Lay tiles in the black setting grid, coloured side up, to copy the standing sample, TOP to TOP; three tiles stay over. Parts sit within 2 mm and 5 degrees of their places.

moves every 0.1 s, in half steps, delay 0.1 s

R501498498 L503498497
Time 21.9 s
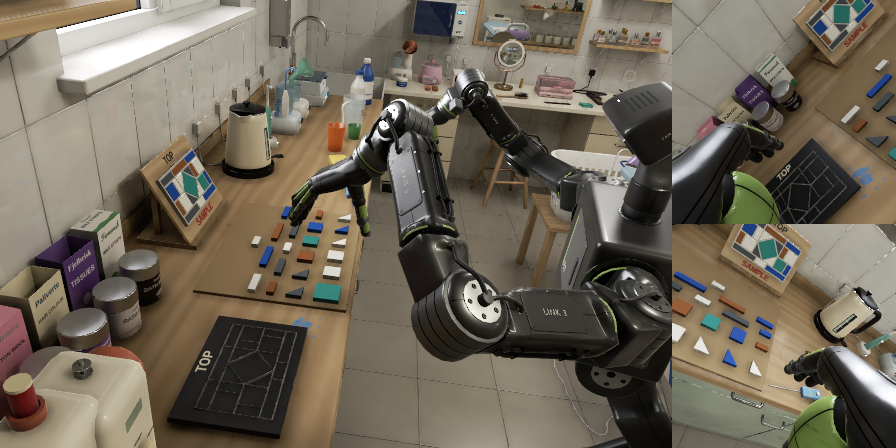C529 R562619570500600499406500534096t515488623i521606624m504606625r487607622l472604602e640619583 L509606449500600500595500468096t515512623i521394624m504394625r487393622l472396602e547594375

L507490495
L515476494
L532466490
L551460482
L567458475e520468478
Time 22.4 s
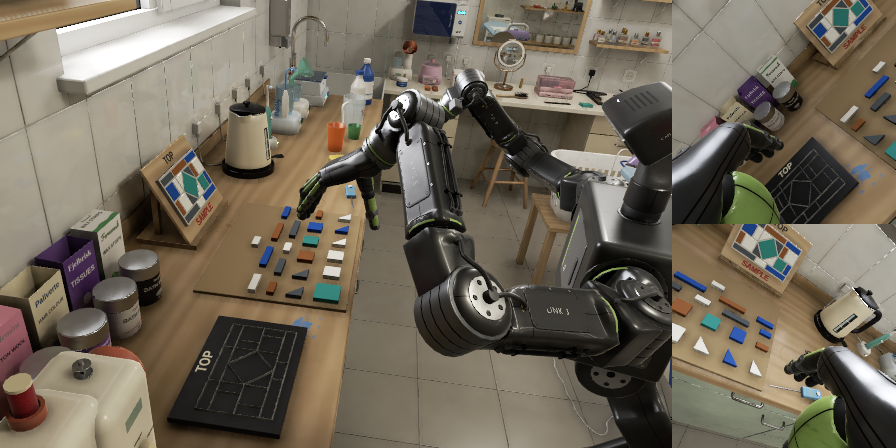C529 R562619570500600499406500534096t515488623i521606624m504606625r487607622l472604602e640619583 L514601447500600500595500468096t515512623i521394624m504394625r487393622l472396602e548592375

L577460472e533450465
R503496497 L582462472e539448462
L585464471e541454466
L584468470e542458467
L584470470e544460469
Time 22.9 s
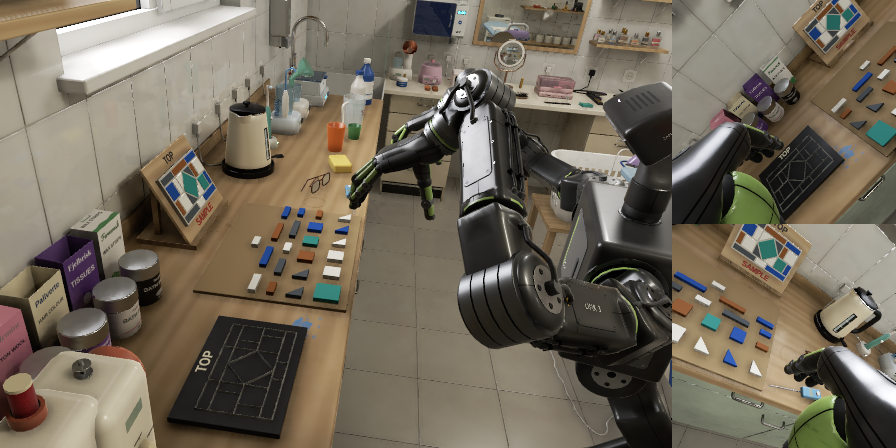C529 R562619570500600499406500534096t515488623i521606624m504606625r487607622l472604602e640619583 L535591440500600500595500468096t515512623i521394624m504394625r487393622l472396602e557581366

L581472473e545462470
L577476475e543466476
L565480478e539472480
L545484483e529480487
L527490489
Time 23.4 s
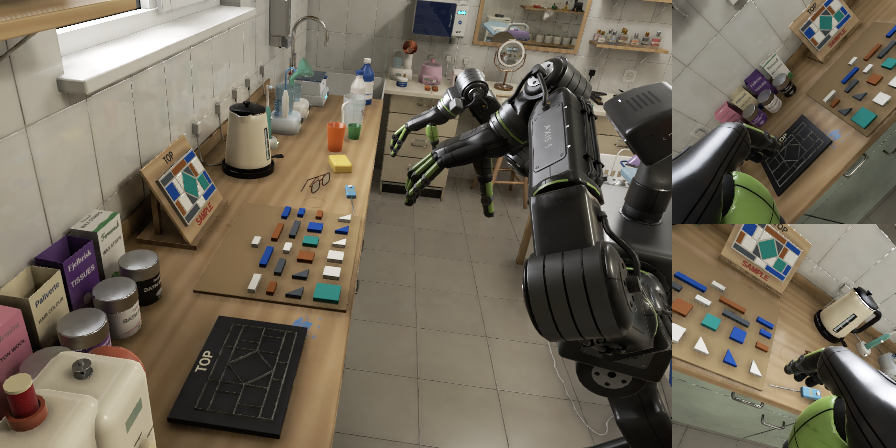C529 R562619570500600499406500534096t515488623i521606624m504606625r487607622l472604602e640619583 L555585434500600500595500468096t515512623i521394624m504394625r487393622l472396602e569571358

hold
hold
hold
hold
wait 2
L505496497
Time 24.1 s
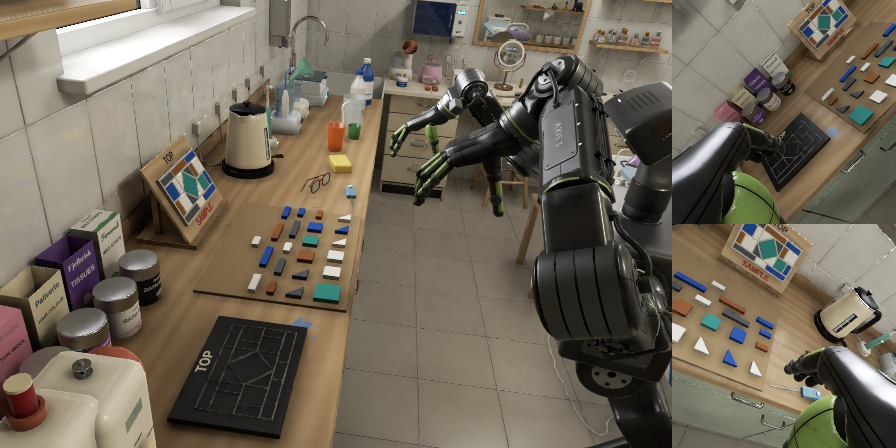C529 R562619570500600499406500534096t515488623i521606624m504606625r487607622l472604602e640619583 L557584433501600500595499468096t515512623i521394624m504394625r487393622l472396602e570570357

hold
hold
hold
B503501504
B509504514
B518508529
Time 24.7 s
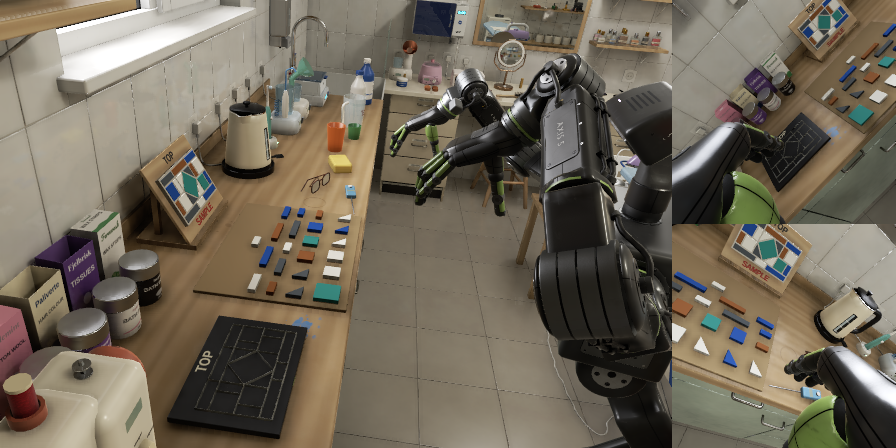C529 R562619569500600499406500533096t515488623i521606624m504606625r487607622l472604602e639619583 L557584433500600500595500468096t515512623i521394624m504394625r487393622l472396602e571570357

B527511542
B535515553
B540518562
B544520569
B545521572
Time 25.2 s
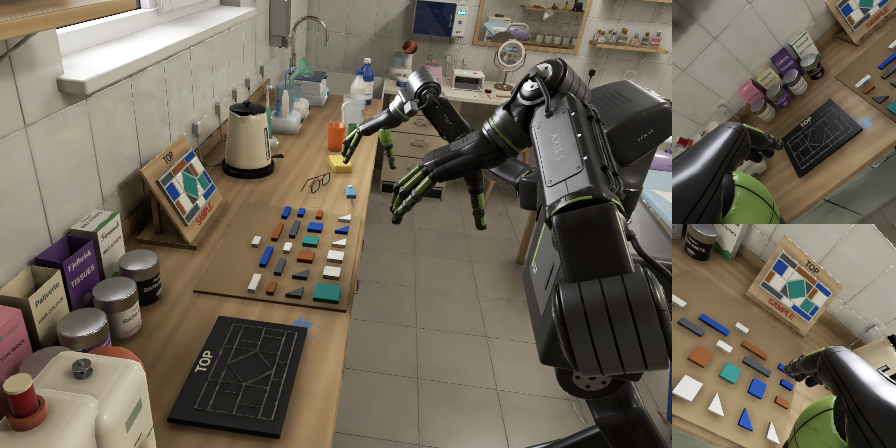C529 R525619551500600499401500517096t515488623i521606624m504606625r487607622l472604602e600619578 L544584416501600500599499484096t515512623i521394624m504394625r487393622l472396602e571570343

B545521572
B543520568
B540518562
B535515554
B528512544
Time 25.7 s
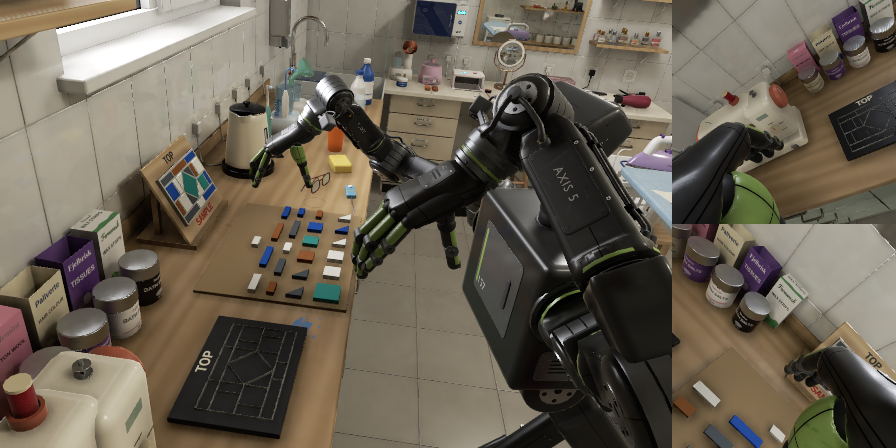C529 R477619511500600499400500490096t515488623i521606624m504606625r487607622l472604602e542619557 L530584385501600500599499511096t515512623i521394624m504394625r487393622l472396602e575570322

B519508530
B510504516
hold
hold
hold
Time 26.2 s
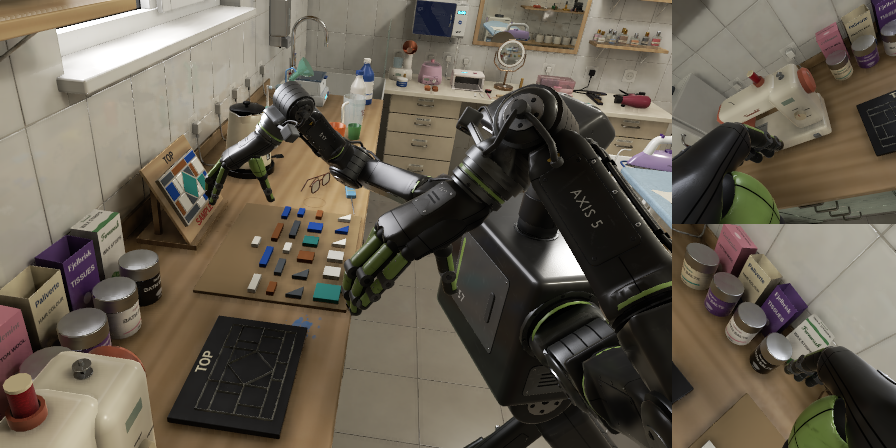C529 R462619493500600500402500481096t515488623i521606624m504606625r487607622l472604602e522619545 L528584373500600501598499521096t515512623i521394624m504394625r487393622l472396602e579570315

hold
hold
hold
hold
hold
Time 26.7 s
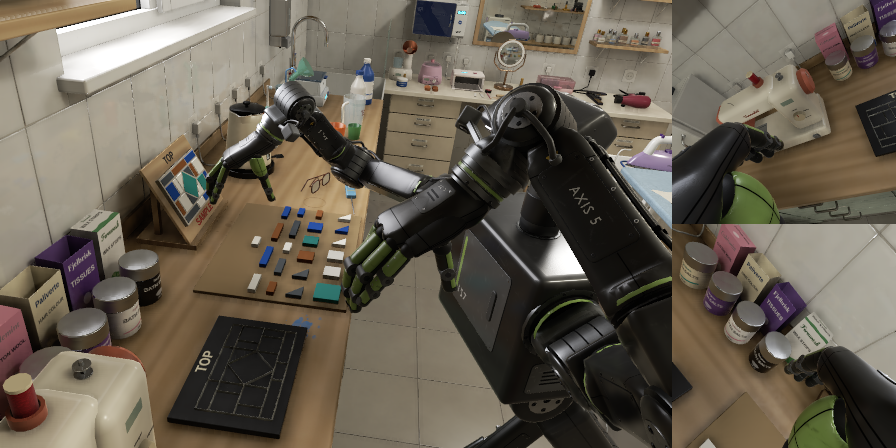C529 R462619494500600499402500481096t515488623i521606624m504606625r487607622l472604602e522619545 L528584374501600500598499521096t515512623i521394624m504394625r487393622l472396602e578570315

hold
hold
hold
Ri501500500r500492501l500499501
Ri502500500m501500500r500462496l502480507
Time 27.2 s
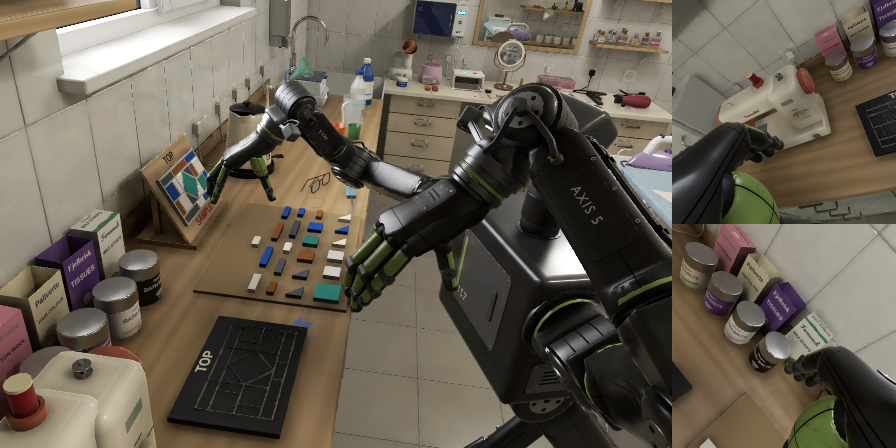C529 R462619494500600499402500481096t515488623i521606624m504606625r487607622l472604602e522619545 L528584374500600500598500521096t515512623i521394624m504394625r487393622l472396602e578570315

Rm502500500r502437471l505448498
Ri502500500m502500500r502448450l507438471
Rr502475452l505460452
Rr501496474l502487464
Rl500500483
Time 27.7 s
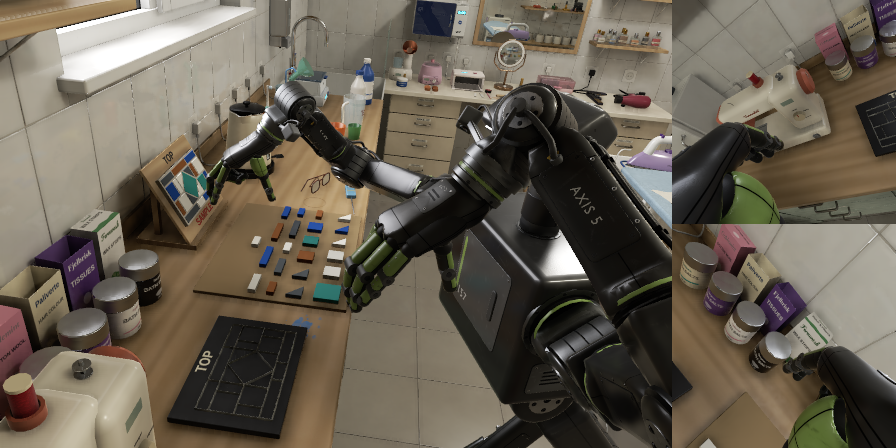C529 R462619494500600499402500481096t515488623i524605624m506606625r489540575l479538577e522619545 L528584374500600500598499521096t515512623i521394624m504394625r487393622l472396602e578570315

Rl500501496
Rr500500498l500501497
R503498497500498500500
R503500490497496500500r500500499
R503500484493494499500e502498501
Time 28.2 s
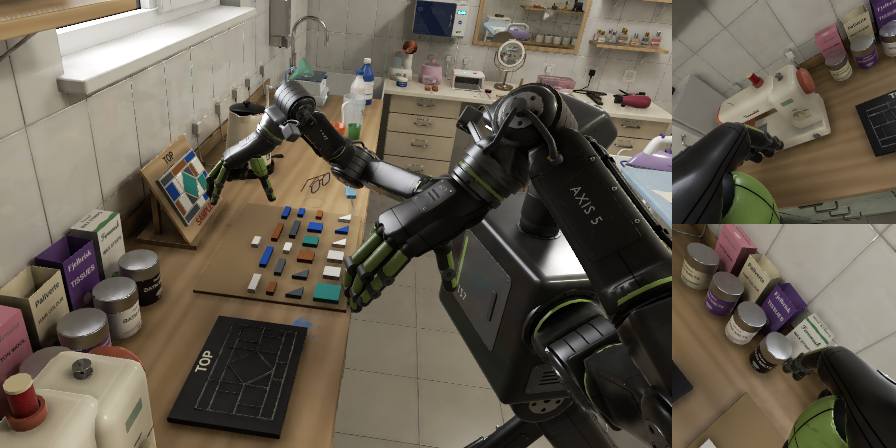C529 R462619493500600499402500480096t515488623i524605624m506606625r490540566l478539560e522619545 L528584374500600500598499521096t515512623i521394624m504394625r487393622l472396602e578570315

R502500478491490498500e502496501
R504500473488488498500e502496501
R507502467486486499500e503496503
R507500462483484496500e506496508
R508498458480484496500e505496504
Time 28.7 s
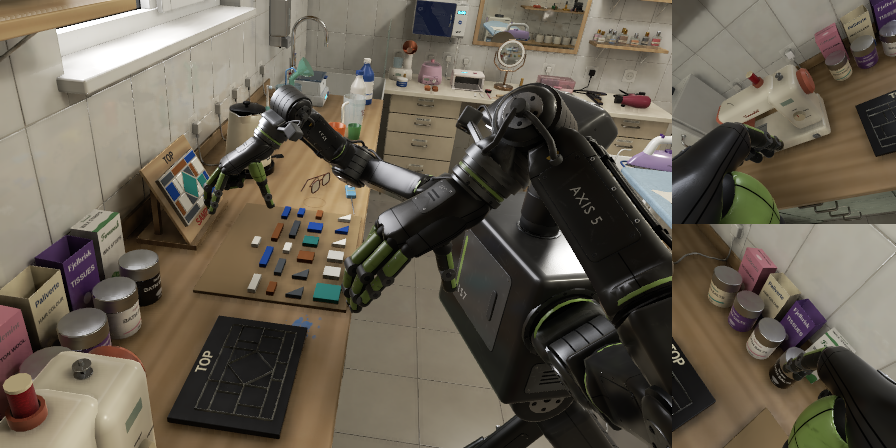C529 R462620485503599488405499469096t515488623i524605624m506606625r490540566l478539560e523618546 L528584374500600500598499521096t515512623i521394624m504394625r487393622l472396602e578570315

R509496454475484495500e505498504
R510492449471482494500e510494510
R512492448467482493500e510494510
R514482447462484493500e508496506
R514474447458486492500e508496506
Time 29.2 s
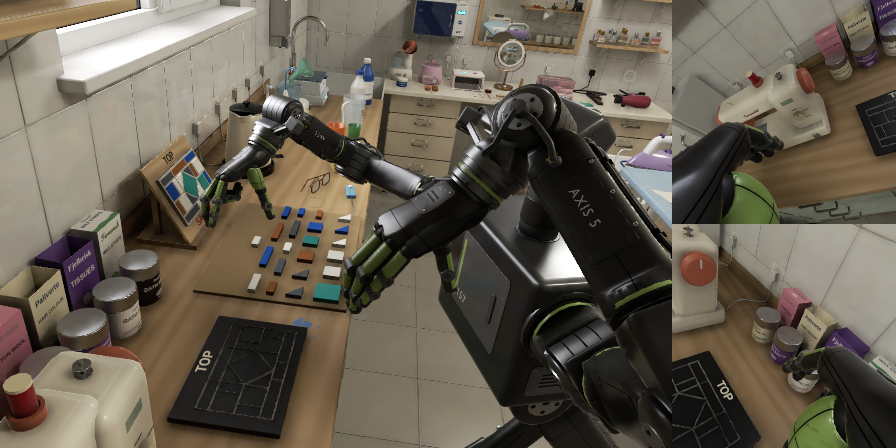C529 R465619471511593464411493455096t515488623i524605624m506606625r490540566l478539560e524617547 L528584374501600500598499521096t515512623i521394624m504394625r487393622l472396602e578571316

R510470449454490491500e509496508
R505464455450494488500e509498508
R500454462446498487500e511494509 Le501500498
R491448470443504485500e511496509
R485440480439510476500e511498509
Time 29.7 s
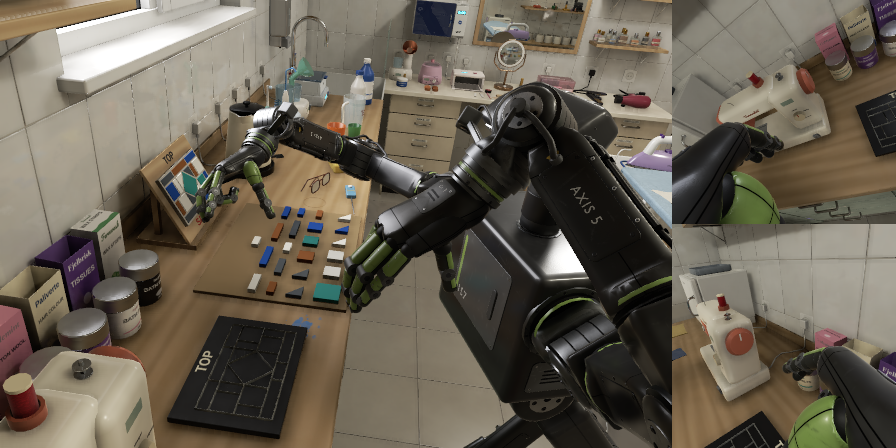C529 R466608457522565427412481456096t515488623i524605624m506606625r490540566l478539560e526616549 L528584374501600500598499521096t515512623i521394624m504394625r487393622l472396602e579569315

R484440487436514461500e511504509
R483440496432514444500e509508508
R475444505427514431500
R464448519424514423500
R452462533423514417500
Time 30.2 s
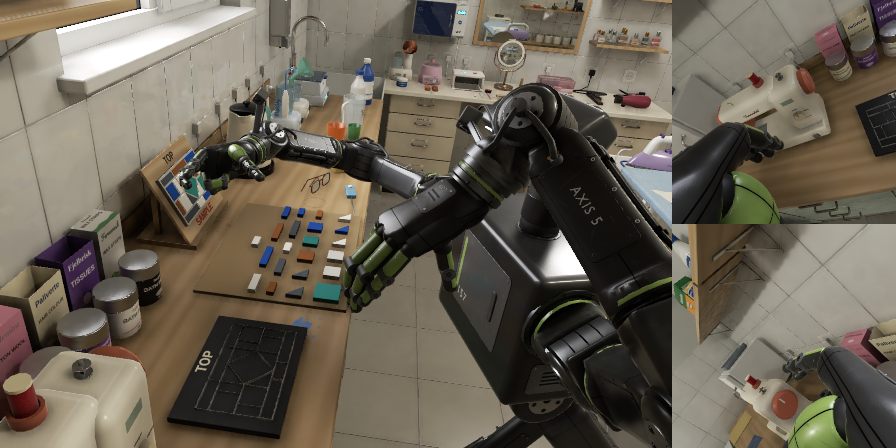C529 R459590456524495403403504476096t515488623i524605624m506606625r490540566l478539560e529617551 L528584374500600500598499521096t515512623i521394624m504394625r487393622l472396602e578570315

R443476544423514414500
R445484548423508411500
R460488542421496410500
R479490532420484409500
R487496526420478409500
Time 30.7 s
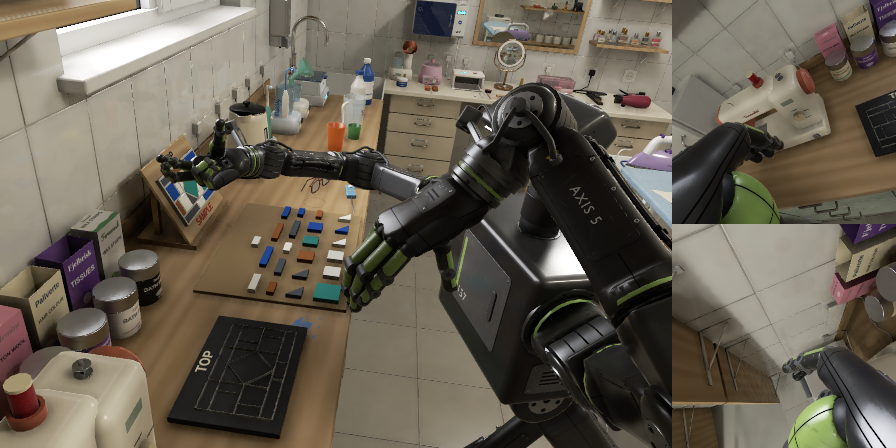C529 R444582469481425436430555456096t515488623i524605624m506606625r490540566l478539560e531623551 L528584374501600500598499521096t515512623i521394624m504394625r487393622l472396602e579570315

R491504521420474409500
R493518515420472409500
R495530509421472407500
R500538500424470407500
R506546492426470407500
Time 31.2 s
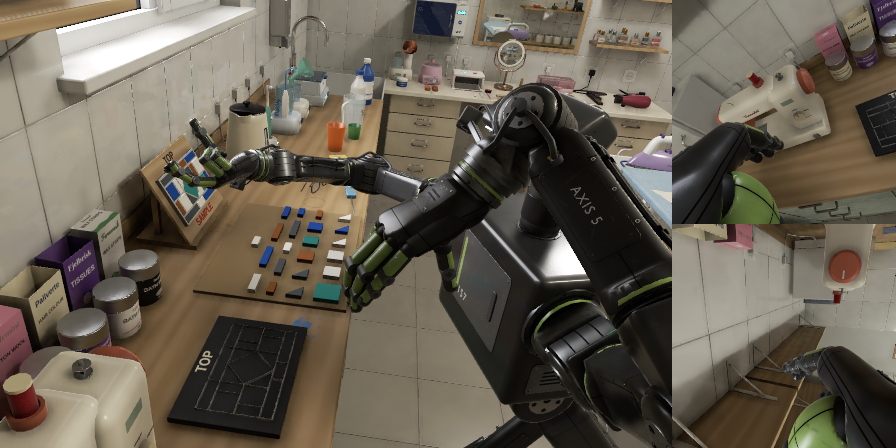C529 R439588476423438484493533406096t515488623i524605624m506606625r490540566l478539560e534627553 L528584374500600500598499521096t515512623i521394624m504394625r487393622l472396602e578570315

R509560486432474406500
R503580484449484404500e503510500
R500604482470494404500e494512492
R510618478487494405500e491506492
R533616475495492408500e491498495
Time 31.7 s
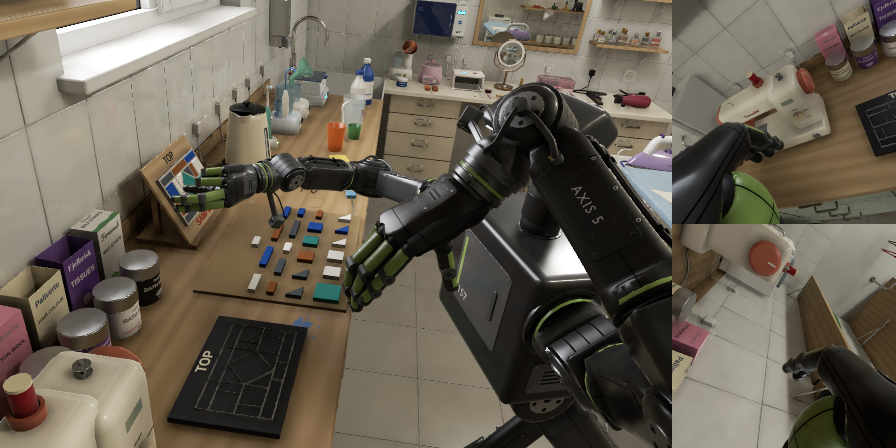C529 R439615472402516488509478403096t515488623i524605624m506606625r490540566l478539560e535629553 L528584374500600500598500521096t515512623i521394624m504394625r487393622l472396602e578570315

R557608471498488411500e491500495
R577596472501486413500
R593580475504482419500
R599562480508478427500
R592542495514476439500
